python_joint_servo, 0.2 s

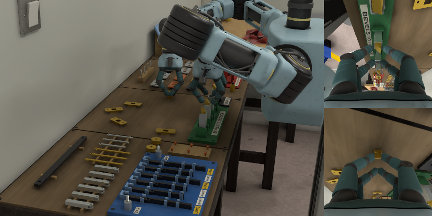R joints 112 55 -117 109 -70 71 35, 443 -186 30, -5 22 -97, -98 -22 1, 8, tips 18 -12 130, 19 12 131, -19 5 128, -19 -6 128. L joints 121 36 -103 135 -68 57 94, 280 -1 101, -2 -33 -94, 100 -2 -1, 19, tips 19 17 131, 19 -18 131, -19 -13 130, -19 13 130. Torso joints 586. Base. Camera 90 1297 573, 23 -90 -37, -97 -26 2
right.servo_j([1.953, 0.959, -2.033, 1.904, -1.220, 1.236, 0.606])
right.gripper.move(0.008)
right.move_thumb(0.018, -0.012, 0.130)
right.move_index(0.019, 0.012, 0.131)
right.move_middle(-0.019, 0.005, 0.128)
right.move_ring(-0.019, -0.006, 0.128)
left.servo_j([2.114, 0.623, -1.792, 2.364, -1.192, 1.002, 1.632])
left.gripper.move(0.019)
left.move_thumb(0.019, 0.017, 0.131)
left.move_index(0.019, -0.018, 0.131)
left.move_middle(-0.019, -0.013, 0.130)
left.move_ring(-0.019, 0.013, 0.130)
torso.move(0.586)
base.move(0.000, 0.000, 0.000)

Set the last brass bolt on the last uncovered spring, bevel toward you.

right.servo_j([1.955, 0.958, -2.031, 1.907, -1.217, 1.239, 0.601])
right.gripper.move(0.000)
right.move_thumb(0.018, -0.001, 0.126)
right.move_index(0.019, -0.006, 0.123)
right.move_middle(-0.019, -0.004, 0.123)
right.move_ring(-0.019, 0.005, 0.123)
left.gripper.move(0.021)
left.move_thumb(0.019, 0.018, 0.131)
left.move_index(0.019, -0.019, 0.131)
left.move_middle(-0.019, -0.017, 0.131)
left.move_ring(-0.019, 0.017, 0.131)
